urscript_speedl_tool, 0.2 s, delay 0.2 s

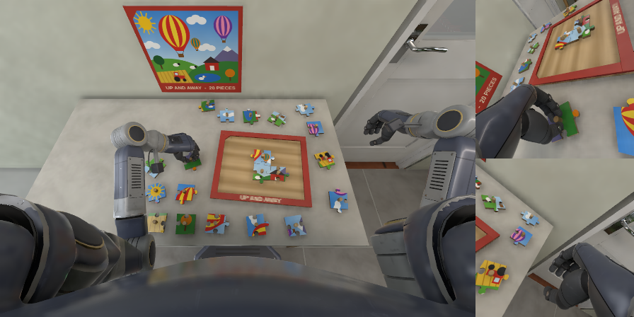R 433 500 345, 0 100 0, 0 0 100, 27, tips 15 26 124, 21 68 126, 4 68 125, -12 69 122, -28 70 109. L -178 612 323, 0 100 0, -87 0 -49, 6, tips 15 -37 124, 23 -59 125, 6 -57 125, -10 -40 63, -21 -39 57. Base. Head 0 62. Camera 636, 0 88 47, 100 0 0

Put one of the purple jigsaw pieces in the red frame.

speedl(in_tool([0.000, 0.000, 0.000, 0.00, 0.00, 0.00]), a=5) # right
rq_move(184) # right
set_thumb([0.000, 0.000, 0.000]) # right
set_index([0.000, 0.000, 0.000]) # right
set_middle([0.000, 0.000, 0.000]) # right
set_ring([0.000, 0.000, 0.000]) # right
set_little([0.000, 0.000, 0.000]) # right
speedl(in_tool([0.002, -0.002, -0.026, 0.00, 0.00, 0.00]), a=5) # left
rq_move(255) # left
set_thumb([0.000, 0.000, 0.000]) # left
set_index([0.000, 0.000, 0.000]) # left
set_middle([0.000, 0.000, 0.000]) # left
set_ring([0.000, 0.000, 0.000]) # left
set_little([0.000, 0.000, 0.000]) # left
set_base([0.000, 0.000, 0.00])
set_head([0.00, 0.00])
